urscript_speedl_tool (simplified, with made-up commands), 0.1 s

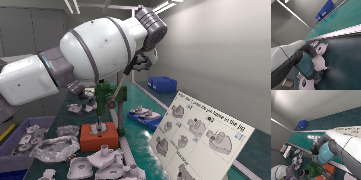R -14 60 759, -64 42 64, 77 36 53, 19, tips 22 40 152, 31 79 155, 5 79 154. L -359 433 1256, -20 93 30, -31 24 -92, 67, tips 22 -13 153, 34 -101 155, 9 -101 155. Base. Camera 1231, 0 23 97, 100 -1 0

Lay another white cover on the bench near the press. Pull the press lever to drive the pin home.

right: speedl(in_tool([0.017, -0.092, 0.026, -0.24, -0.17, -0.32]), a=5)
right: rq_move(247)
right: set_thumb([0.000, 0.000, 0.000])
right: set_index([0.000, 0.000, 0.000])
right: set_middle([0.000, 0.000, 0.000])
left: speedl(in_tool([-0.022, -0.018, -0.076, 0.00, 0.00, 0.00]), a=5)
left: rq_move(143)
left: set_thumb([0.000, 0.000, 0.000])
left: set_index([0.000, 0.000, 0.000])
left: set_middle([0.000, 0.000, 0.000])
set_base([0.000, 0.000, 0.00])
